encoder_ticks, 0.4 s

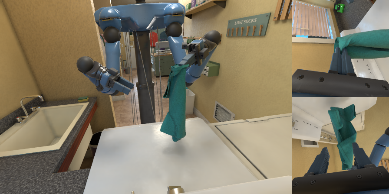R joints 14 19 118 66 -112 -47, 517 -130 1267, 23 82 -52, -96 27 0, 58. L joints 9 26 122 59 -98 61, 576 104 1362, 48 -78 -39, -21 33 -92, 4. Torso joints 843. Base. Camera 1113 -103 1478, -91 7 -40, 11 99 -7
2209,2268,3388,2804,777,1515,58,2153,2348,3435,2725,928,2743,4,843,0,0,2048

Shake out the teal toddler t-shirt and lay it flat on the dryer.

2176,2307,3339,2822,769,1501,53,2183,2397,3312,2873,890,2638,0,844,0,0,2048
